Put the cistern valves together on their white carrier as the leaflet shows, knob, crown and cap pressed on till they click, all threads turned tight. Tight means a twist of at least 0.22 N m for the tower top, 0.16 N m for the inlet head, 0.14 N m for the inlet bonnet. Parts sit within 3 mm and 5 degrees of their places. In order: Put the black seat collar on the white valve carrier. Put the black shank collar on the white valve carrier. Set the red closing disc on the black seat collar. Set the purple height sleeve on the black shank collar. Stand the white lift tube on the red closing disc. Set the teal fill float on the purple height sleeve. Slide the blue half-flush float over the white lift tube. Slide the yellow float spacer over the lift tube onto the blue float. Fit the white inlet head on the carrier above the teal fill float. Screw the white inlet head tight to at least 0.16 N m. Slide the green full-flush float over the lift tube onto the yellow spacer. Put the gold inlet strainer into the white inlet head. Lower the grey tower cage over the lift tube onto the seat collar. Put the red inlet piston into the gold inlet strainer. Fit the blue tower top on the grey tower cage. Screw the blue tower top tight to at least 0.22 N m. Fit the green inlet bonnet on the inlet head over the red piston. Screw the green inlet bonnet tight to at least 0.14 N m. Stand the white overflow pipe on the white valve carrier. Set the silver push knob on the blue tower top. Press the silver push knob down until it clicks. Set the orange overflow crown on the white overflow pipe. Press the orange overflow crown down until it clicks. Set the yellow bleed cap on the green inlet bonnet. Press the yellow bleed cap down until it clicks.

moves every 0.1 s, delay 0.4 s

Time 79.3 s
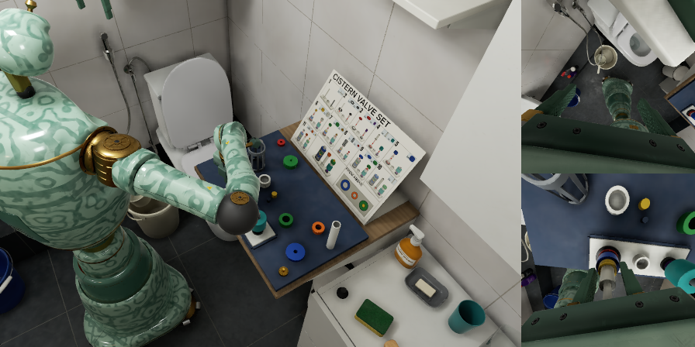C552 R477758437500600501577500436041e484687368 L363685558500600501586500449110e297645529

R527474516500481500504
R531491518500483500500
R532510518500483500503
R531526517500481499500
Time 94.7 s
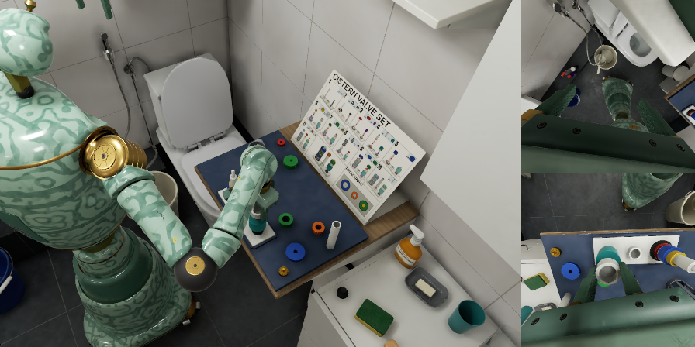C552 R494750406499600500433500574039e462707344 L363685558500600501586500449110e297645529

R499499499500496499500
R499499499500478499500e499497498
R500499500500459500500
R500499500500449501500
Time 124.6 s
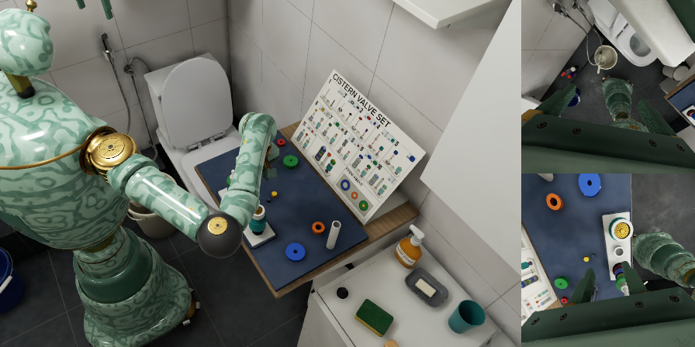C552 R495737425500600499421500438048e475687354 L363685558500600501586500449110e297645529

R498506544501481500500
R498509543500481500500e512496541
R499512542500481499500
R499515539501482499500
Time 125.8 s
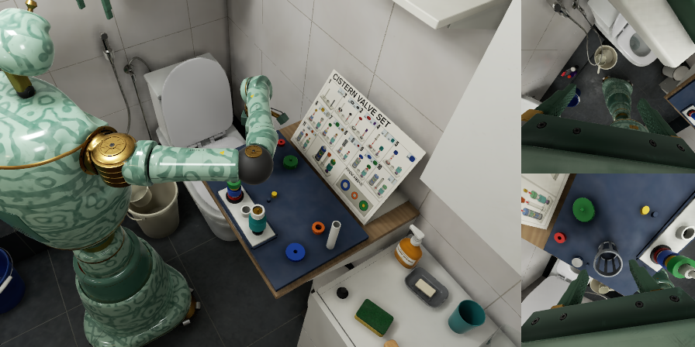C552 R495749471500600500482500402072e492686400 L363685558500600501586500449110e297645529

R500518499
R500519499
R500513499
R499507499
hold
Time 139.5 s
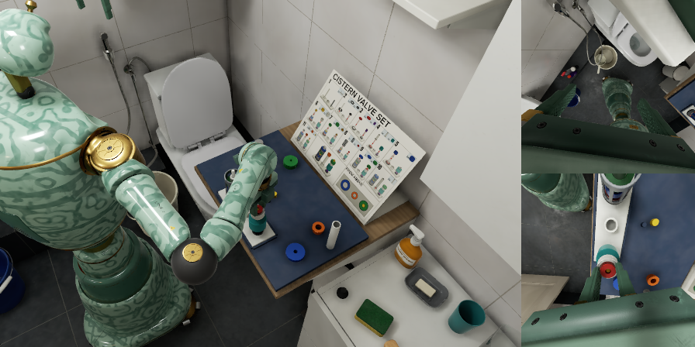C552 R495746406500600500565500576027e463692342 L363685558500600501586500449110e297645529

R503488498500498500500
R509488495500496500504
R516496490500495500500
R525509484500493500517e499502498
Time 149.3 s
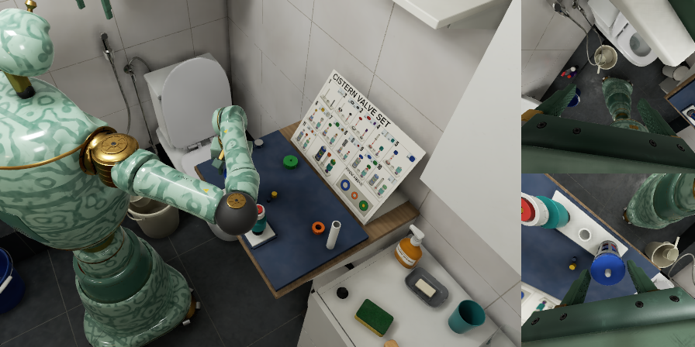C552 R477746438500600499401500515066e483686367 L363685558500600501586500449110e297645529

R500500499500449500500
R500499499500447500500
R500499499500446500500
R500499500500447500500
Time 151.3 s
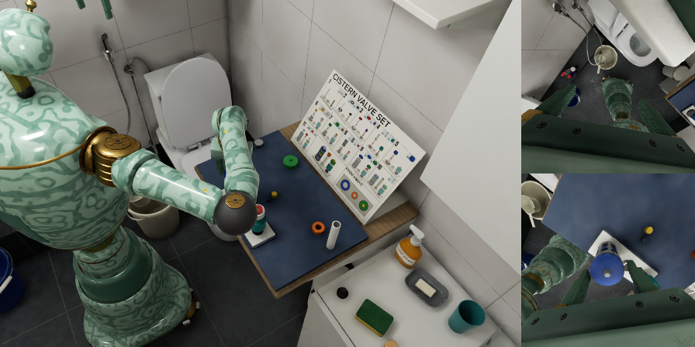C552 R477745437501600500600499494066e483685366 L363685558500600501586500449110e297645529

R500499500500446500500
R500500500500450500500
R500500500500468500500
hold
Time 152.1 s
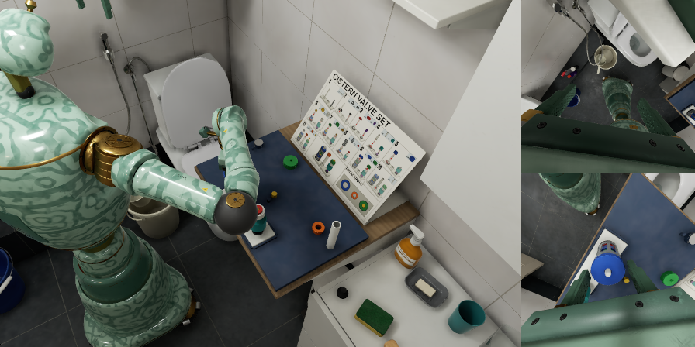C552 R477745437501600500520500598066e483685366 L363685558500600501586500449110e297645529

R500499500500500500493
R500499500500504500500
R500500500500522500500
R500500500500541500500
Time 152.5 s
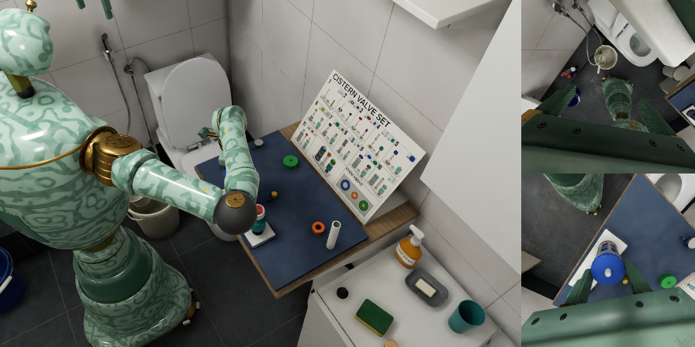C552 R477745437501600500518500598056e483685366 L363685558500600501586500449110e297645529

R500500500500550500500e500504499 Le500499500
R500501500500552500500
R500501500500553500500
R500501500501554500500
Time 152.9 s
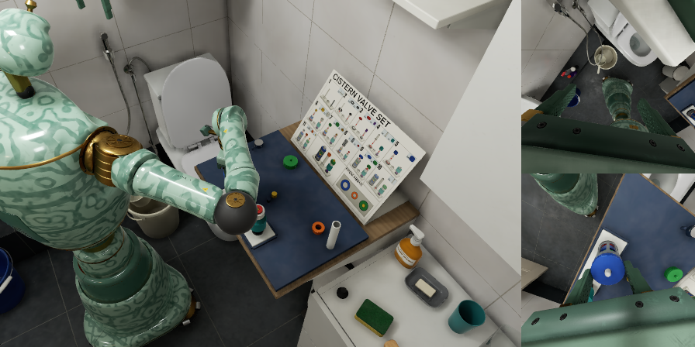C552 R477745437501600500539500592056e483685366 L363685558500600501586500449110e297645529

R500501500501552500500
R500501500500553500500
R500501500500553499500
R501501500500553499500
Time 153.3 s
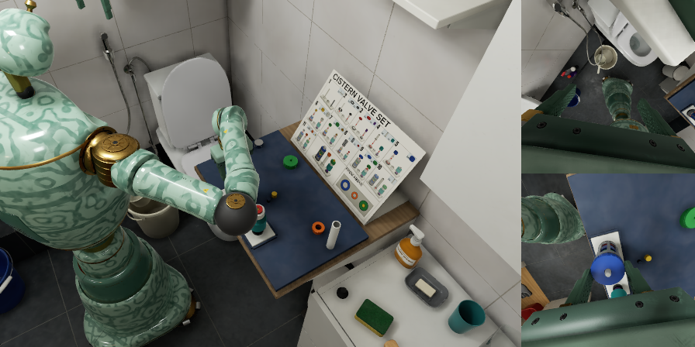C552 R477745437500600500591500541056e483686366 L363685558500600501586500449110e297645529

R501501500500553500500
R501501500500553499500
R501501499500553499500
R501501499500552499500
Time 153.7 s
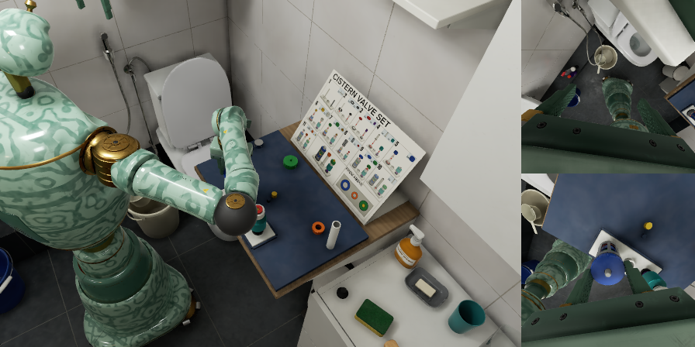C552 R477745437500600500594499466056e483686366 L363685558500600501586500449110e297645529

R501501499500553499500
R501501499500553499500
R501501499500553500500
R501501499500553500500
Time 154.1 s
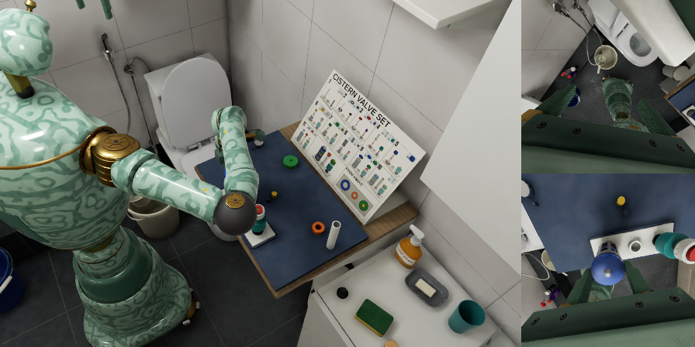C552 R477745437501600500544500410056e483685366 L363685558500600501586500449110e297645529

R501501499500553500500
R501501499500553500500
R501501499500553500500
R501501498500553500500
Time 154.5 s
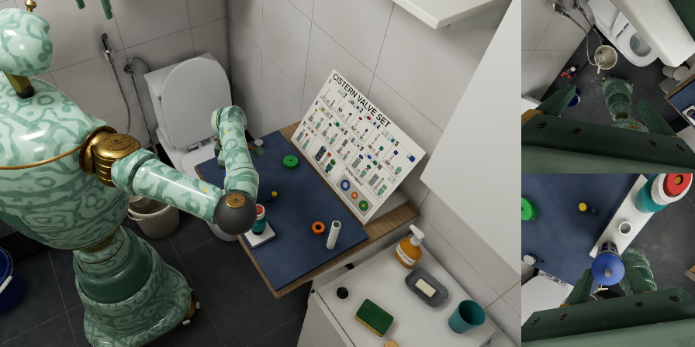C552 R477745437501600500470500405056e483685366 L363685558500600501586500449110e297645529

R501501498500553500500
R501501498500549500500
R500501498500532500500
hold
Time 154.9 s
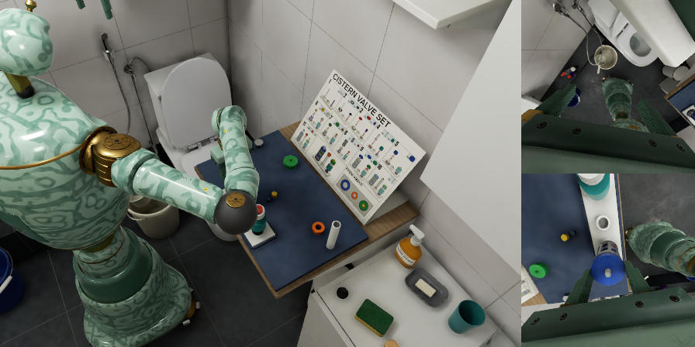C552 R477746438501600499412500453056e483685367 L363685558500600501586500449110e297645529

R500501498500502500500
hold
hold
R500501498499500500510
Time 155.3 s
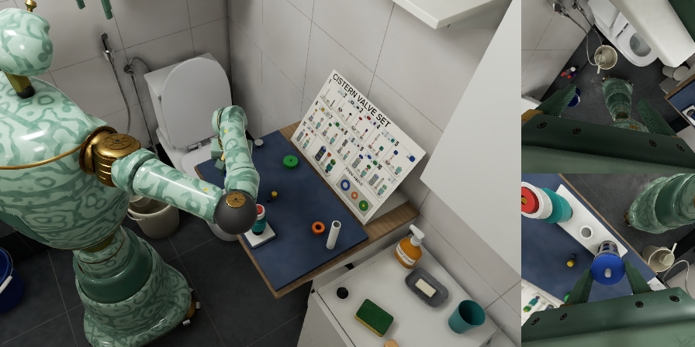C552 R477746438500600500400500507056e483685366 L363685558500600501586500449110e297645529

hold
hold
hold
R500499500500496500500
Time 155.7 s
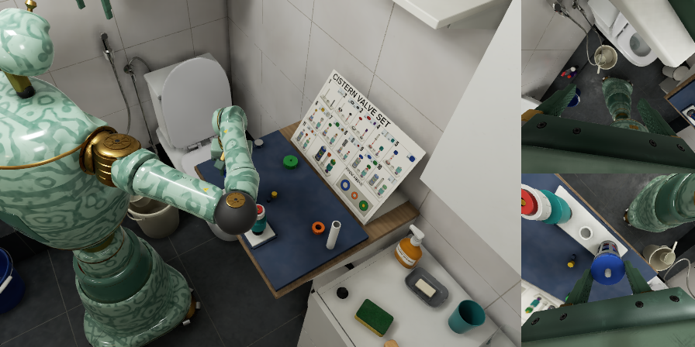C552 R477746438500600500400500508056e483685366 L363685558500600501586500449110e297645529

R500499500500478500500
R500499500500459500500
R499499499500449500500
R499499499500448500500
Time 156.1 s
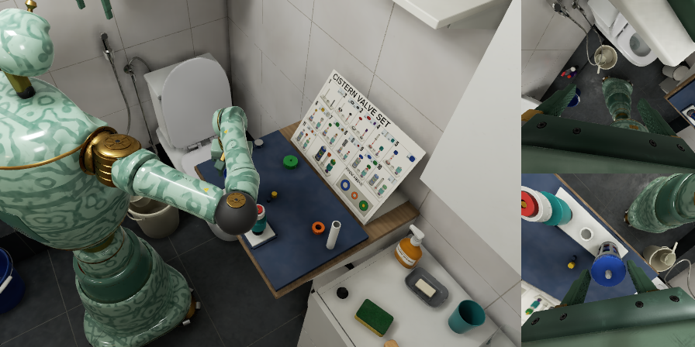C552 R477746437500600499400500507066e483685366 L363685558500600501586500449110e297645529

R500499500500447500500
R500500500500447500500
R500499500500448500500
R500499499500447500500
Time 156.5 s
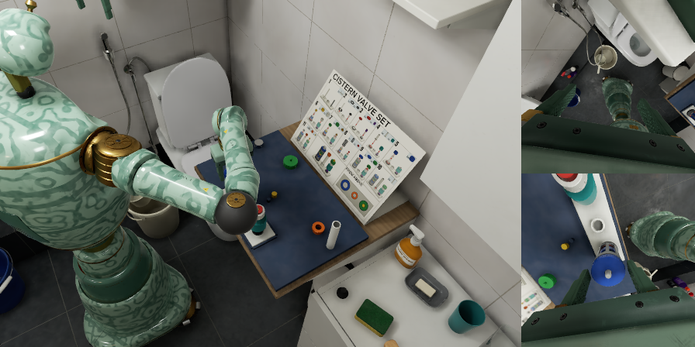C552 R477746437501600499413500452066e483685367 L363685558500600501586500449110e297645529

R500499499500446500500
R500500500500447500500
R500500500500447500500
R500500500500447500500
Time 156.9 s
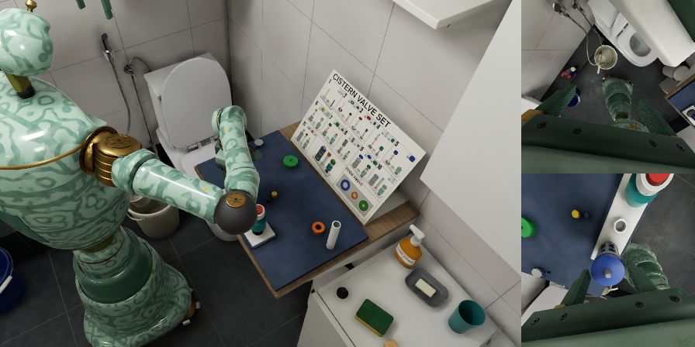C552 R477745437501600499470500404066e483685366 L363685558500600501586500449110e297645529

R500499500500447500500
R500499500500448500500
R500500500500447500500
R500500499500447500500
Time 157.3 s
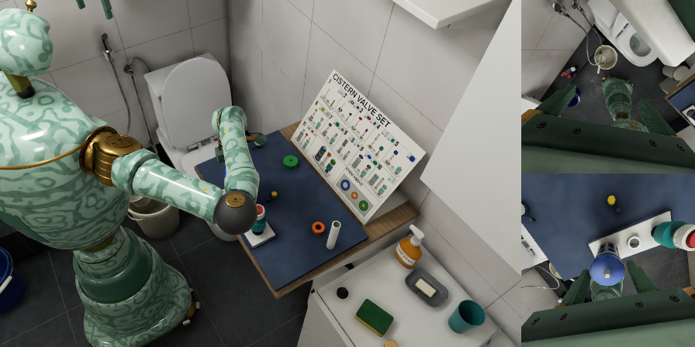C552 R477745437501600500546499411066e483685366 L363685558500600501586500449110e297645529

R500500499500447500500
R500499500500447500500
R499499500499448500500
R499500500499448500500
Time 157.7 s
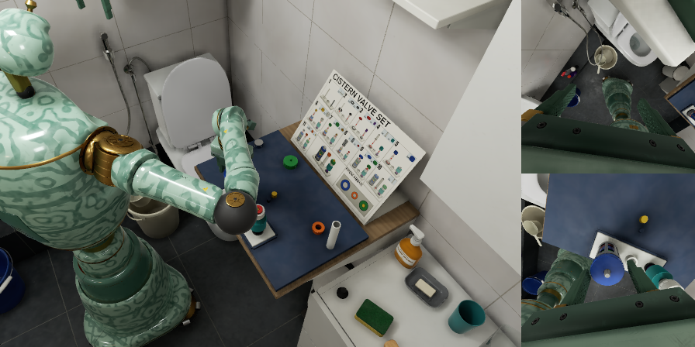C552 R477745437501600500595499467066e483684366 L363685558500600501586500449110e297645529

R500500500500448500500
R500500500500447500500
R500499500500447500500
R499500500500450500500
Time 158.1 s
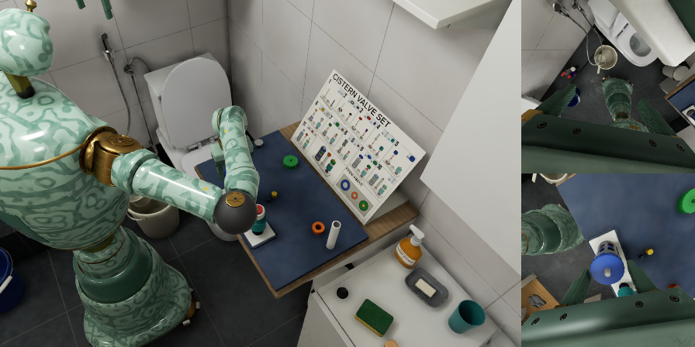C552 R477745437501600499591499542066e483684366 L363685558500600501586500449110e297645529

R500500500500468500500
hold
hold
R499499499500500500486
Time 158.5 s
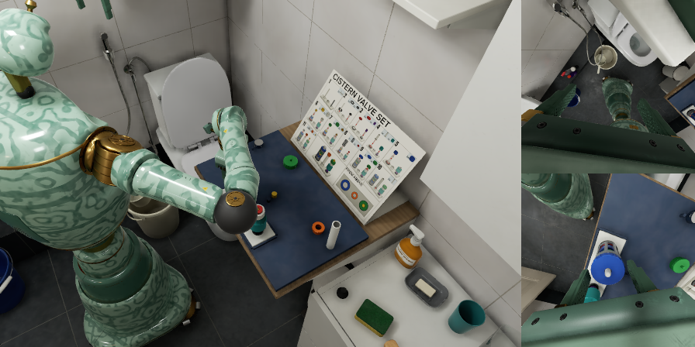C552 R477745437501600500536500593066e483684366 L363685558500600501586500449110e297645529

hold
hold
hold
R500500500500504500500
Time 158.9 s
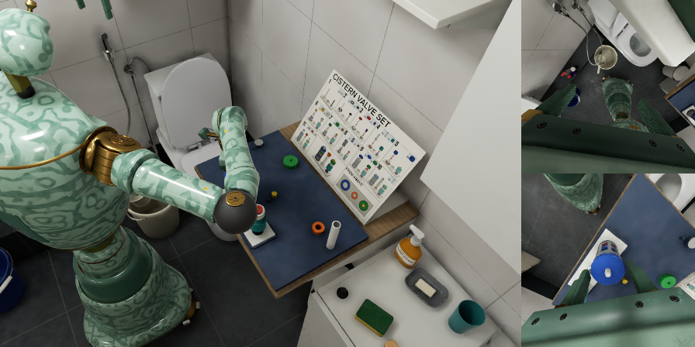C552 R477745437501600500518500598066e483684366 L363685558500600501586500449110e297645529

R500500500500521500495
R500500500500541500500
R500501500500551500500
R500501500500552500500
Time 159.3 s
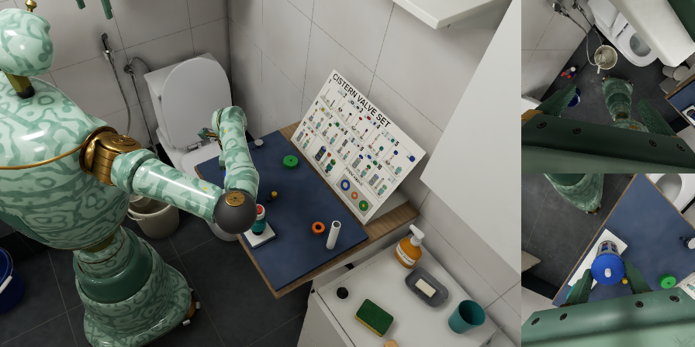C552 R477745437501600500518500598055e483684366 L363685558500600501586500449110e297645529

R500501500501552500500
R501501500501552500500e500504499 Le499500500
R501501500500553500500
R501501500500555499500
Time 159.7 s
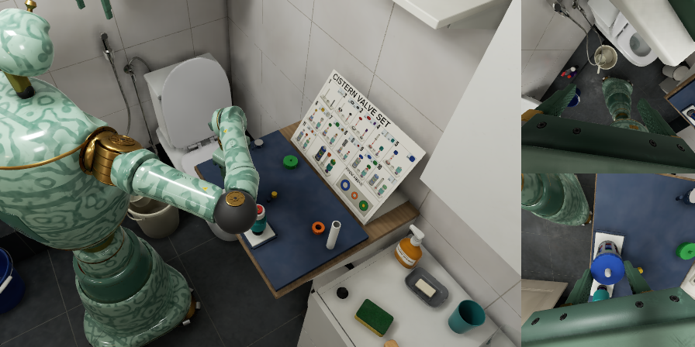C552 R477745437501600499569500572055e483684366 L363685558500600501586500449110e297645529

R500501500500554499500
R501501500501552499500
R501501500501553499500
R501501500500554499500
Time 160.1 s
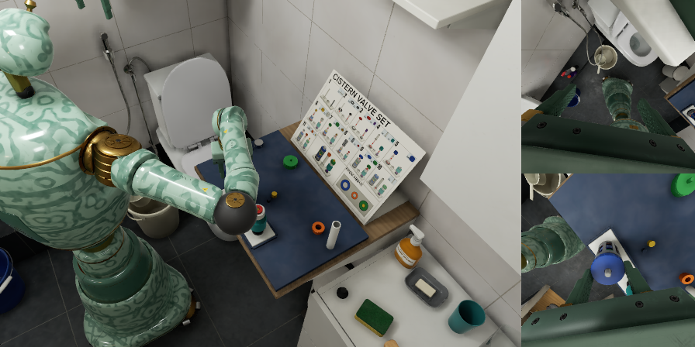C552 R477745437501600499600499504055e483685366 L363685558500600501586500449110e297645529

R501501500500553499500
R501501499500553499500
R501501499500552499500
R501501499500552500500
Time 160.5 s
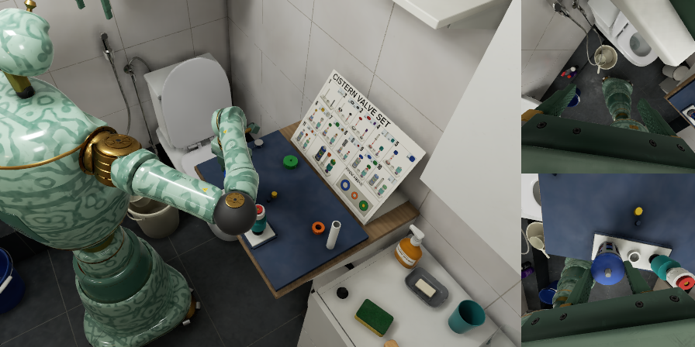C552 R477746437501600500575499434055e483685366 L363685558500600501586500449110e297645529

R501501499500553500500
R501501499500553500500
R501501499500553500500
R501501499500554499500
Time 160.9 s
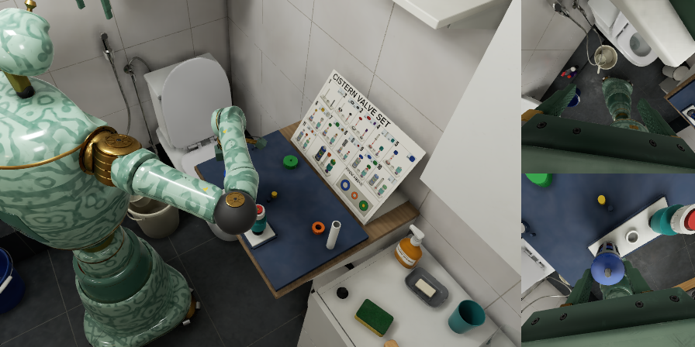C552 R477746437501600500509500400055e483685366 L363685558500600501586500449110e297645529

R501501499500553499500
R501501498500553500500
R501501498501553500500
R501501498500550499500
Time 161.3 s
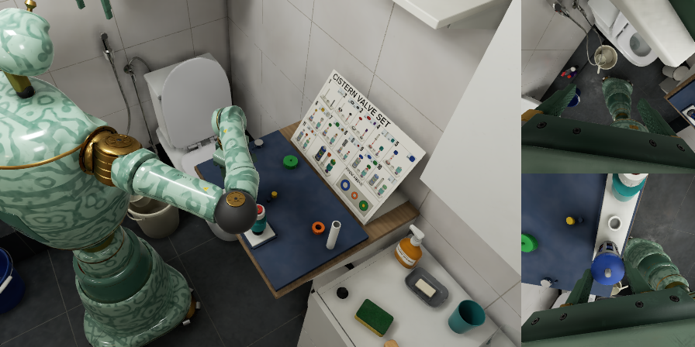C552 R477746437501600499437500422055e483685367 L363685558500600501586500449110e297645529

R501501498500531499500
R501501498500512499500
hold
hold
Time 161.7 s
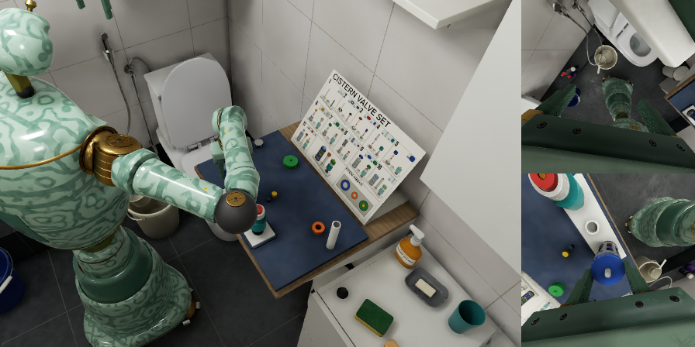C552 R477746438501600499401500487055e483685367 L363685558500600501586500449110e297645529

R500501498500500499511
hold
hold
hold
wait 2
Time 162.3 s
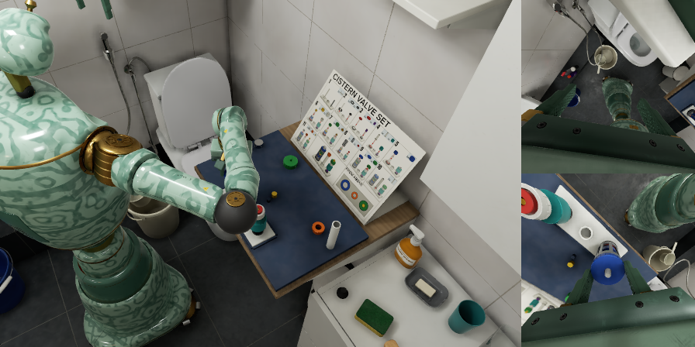C552 R477746438501600500400501507055e483685366 L363685558500600501586500449110e297645529

R500499500500496500500
R500499500499478500500
R500499500499459500500
R500499500500449500500
R500499499500448500500
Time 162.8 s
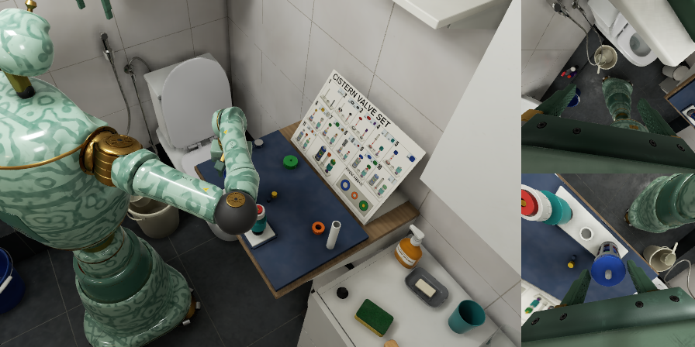C552 R477746437501600499400501507066e483685366 L363685558500600501586500449110e297645529

R500500499500447500500
R500500500499447500500
R500499500499447500500
R500499500500447500500
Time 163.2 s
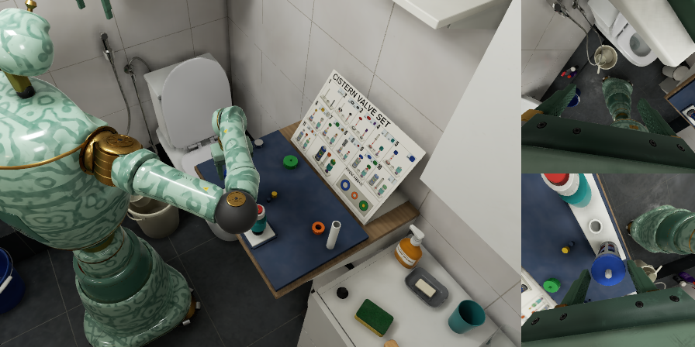C552 R477746437501600499409501459066e483685367 L363685558500600501586500449110e297645529

R500499499500447500500
R500499499500447500500
R500500500500447500500
R500500500500448500500
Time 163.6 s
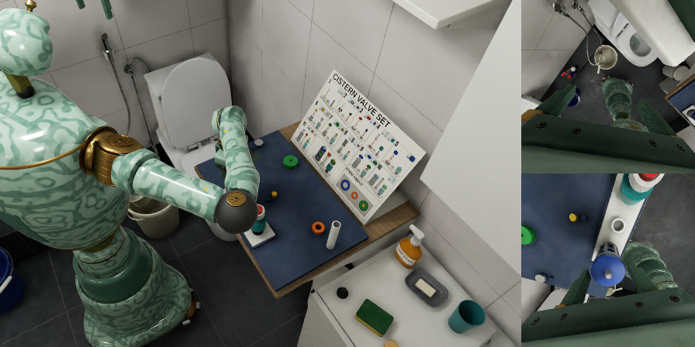C552 R477746437501600499454500411066e483685367 L363685558500600501586500449110e297645529

R500500500499447500500
R499499500499447500500
R499499500500448500500
R500500499500447501500
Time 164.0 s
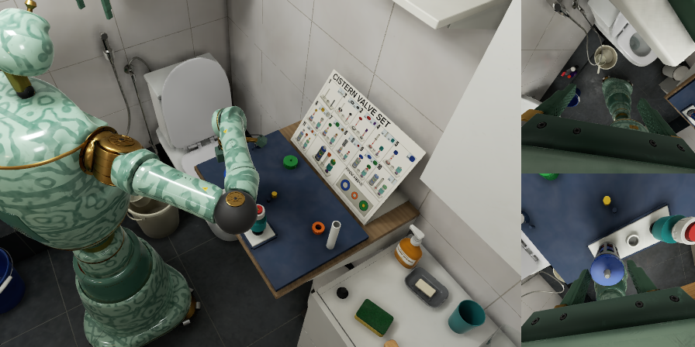C552 R477746437502600499538499407066e483684366 L363685558500600501586500449110e297645529

R500500499500447501500
R500500500500447500500
R500500500500447500500
R500499500499448500500
